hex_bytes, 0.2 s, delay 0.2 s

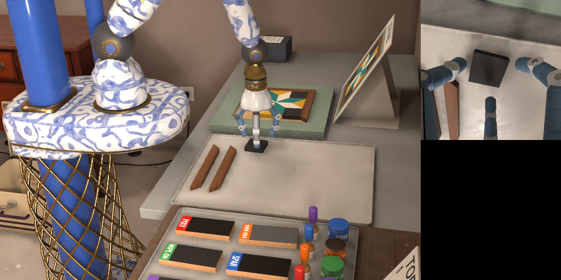R 86 750 1437, 0 100 0, 80 0 -59, 74, tips 0 -45 147, 39 22 147, -39 22 147. Base. Camera 1594, -3 46 88, 100 7 0

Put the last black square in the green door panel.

8118008418008008007A0800800800800800800800800800800800800
